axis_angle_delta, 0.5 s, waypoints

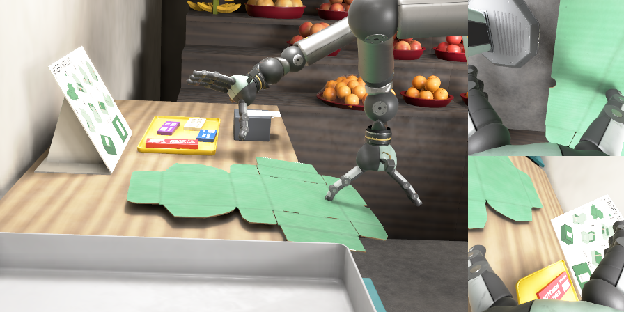R 714 -295 927, 66 66 -35, 65 -28 70, 126, tips 0 -103 125, 23 100 130, 0 101 129, -23 101 129. L 336 -20 772, 0 1 -100, 100 6 0, 126, tips 0 102 125, 23 -102 129, 0 -101 129, -23 -101 129. Base. Camera 712 1537 1309, -3 -96 -27, -100 2 4

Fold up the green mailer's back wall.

right position: 3.3 -0.6 -5.6; rotation: 0.92 0.39 -0.05 29.7; thumb: 0.0 0.0 0.0; index: 0.0 0.1 -0.1; middle: 0.0 0.0 0.0; ring: 0.0 0.0 0.0
left position: 0.1 0.1 -0.7; rotation: -0.50 0.50 0.70 0.2; thumb: 0.0 0.0 -0.1; index: 0.0 0.0 -0.1; middle: 0.0 -0.1 -0.1; ring: 0.0 -0.1 -0.1
base: 0.0 0.0 0.0
